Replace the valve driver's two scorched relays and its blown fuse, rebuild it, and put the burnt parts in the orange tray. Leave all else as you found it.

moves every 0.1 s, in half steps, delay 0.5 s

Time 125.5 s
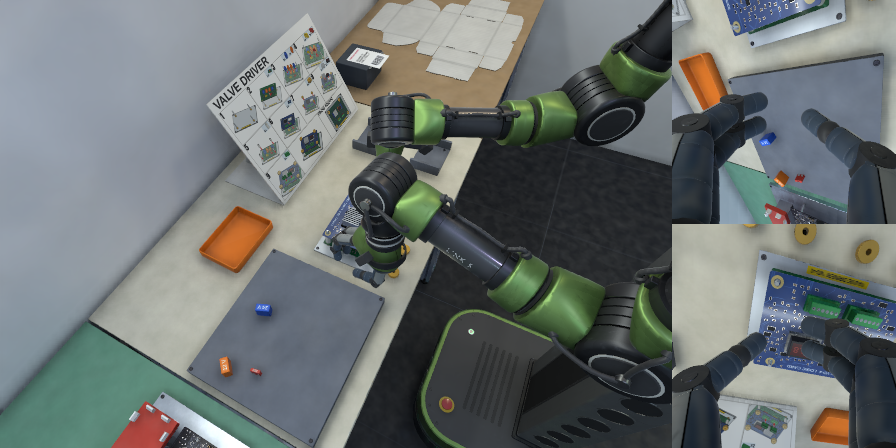C554 R518664399499600499495499400029t500476645i512523646m488522646e604607386 L498658343460588528558547433028t500524645i512478646m488478646e579610288

R488498505501412503500
R493498505500442504500
hold
hold
R503498499
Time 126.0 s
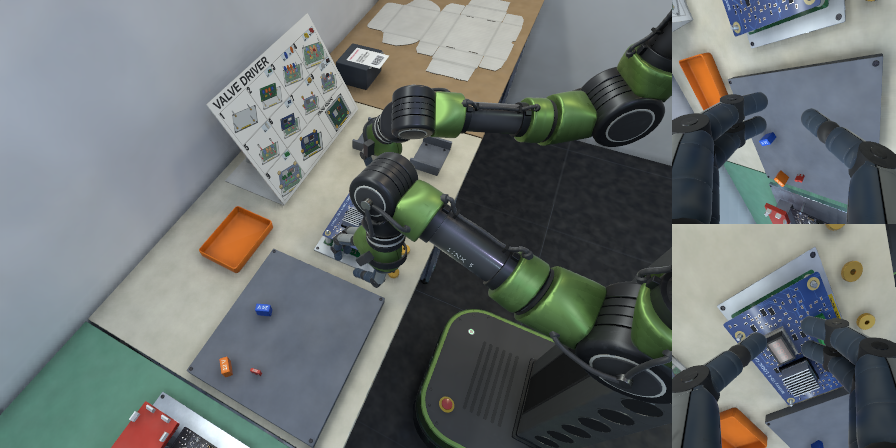C554 R515664400502600500570499428029t500476645i512523646m488522646e613609387 L498658343460587528558547434028t500524645i512478646m488478646e579610288

hold
hold
Rt500496502i500504502m500504502
Rt500476504i500524504m500525504
Rt500449498i500548499m500548499
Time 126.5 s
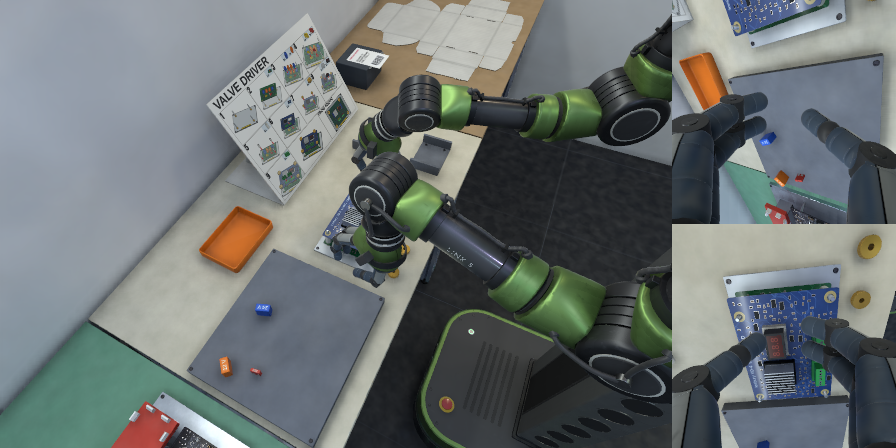C554 R514664401500600500589500454029t500476645i512523646m488522646e616610388 L498658343460587528558547434028t500524645i512478646m488478646e579610288

Rt500435486i500567486m500567486
Rt500443479i500560479m500560479
Rt500464480i500539480m500539480
hold
hold
Ri500502498m500502498
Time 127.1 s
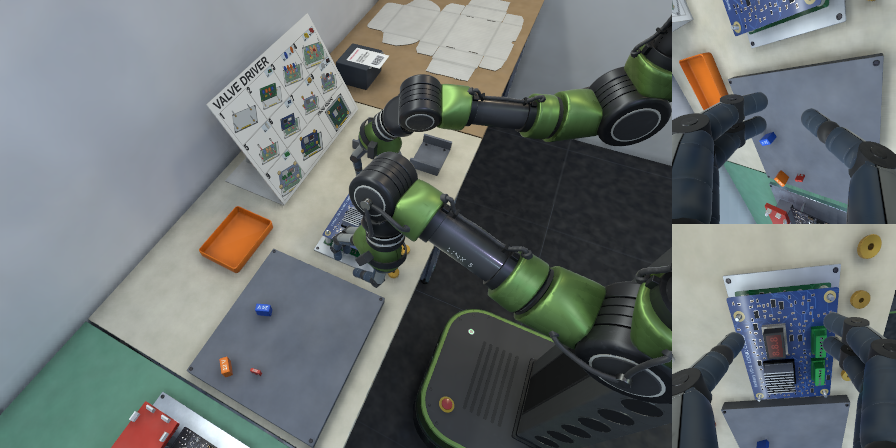C554 R514664401500600500589500454091t500444649i512552650m488552650e616610388 L498658343460588528558547433028t500524645i512478646m488478646e579610288

R498506492t500509506i500491505m500491505
R491516479t500513509i500487508m500487508
R484528463t500513509i500487508m500487508
R477538451501500498500t500511507i500488508m500488508
R474544444t500502502i500497502m500497502
R470546439t500507503i500494503m500494503
